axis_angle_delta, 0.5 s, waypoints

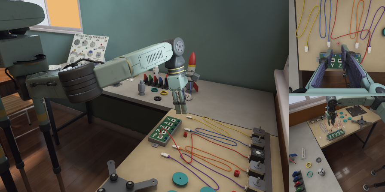R 818 74 129, 24 -9 -97, -33 -94 0, 24. Base. Camera 766 -619 502, -14 89 -43, 99 16 1

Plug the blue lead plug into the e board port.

position: 4.7 2.3 -5.0; rotation: 0.34 0.94 0.01 19.1
base: 0.0 0.0 0.0
